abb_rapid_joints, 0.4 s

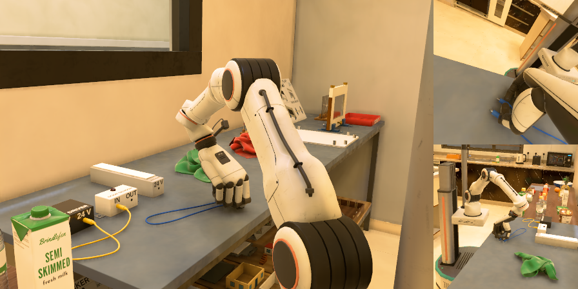R joints 47 43 70 -55 112 128, 395 -504 -2, 5 -21 -98, -91 40 -13, 0, tips 25 52 153, 26 79 155, 9 62 101, -14 57 90, -30 56 81. Torso joints 370. Base. Camera -11 569 456, 38 -90 -23, -92 -39 2
MoveAbsJ [47.0,42.9,70.3,-55.1,111.9,127.7], vmax, fine, tool0;
g_MoveTo 0.0;
Set_thumb [24.5,52.2,153.5];
Set_index [26.2,79.3,155.3];
Set_middle [8.6,61.5,101.3];
Set_ring [-13.8,57.0,89.9];
Set_little [-30.1,56.5,81.2];
Set_torso [370.3];
Set_base [0.0,0.0,0.0];

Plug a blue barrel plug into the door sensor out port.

MoveAbsJ [47.0,41.7,68.8,-57.2,115.6,124.8], vmax, fine, tool0;
Set_thumb [25.4,57.4,152.3];
Set_index [27.0,74.8,154.2];
Set_middle [8.7,61.9,96.9];
Set_ring [-14.8,58.9,85.9];
Set_little [-30.2,56.7,78.5];
Set_base [0.1,0.0,0.0];
